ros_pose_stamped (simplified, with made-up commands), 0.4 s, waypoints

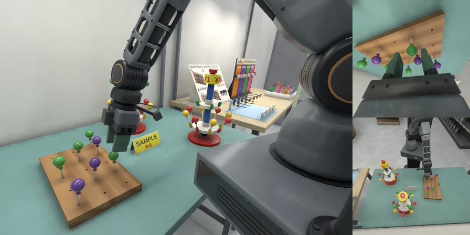R 398 304 115, -1 21 -98, -100 -10 -1, 44. Base. Camera -72 400 365, 81 -49 -34, -49 -87 7
pose: {position: {x: 0.3980, y: 0.3040, z: 0.1152}, orientation: {x: -0.737, y: 0.668, z: 0.076, w: 0.075}}
gripper: {position: 0.0437}
base: {forward: 0.0000, left: 0.0000, turn_left: 0.000}

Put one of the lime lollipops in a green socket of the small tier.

pose: {position: {x: 0.3962, y: 0.3163, z: 0.0748}, orientation: {x: -0.736, y: 0.674, z: 0.059, w: 0.025}}
base: {forward: 0.0002, left: 0.0000, turn_left: 0.000}
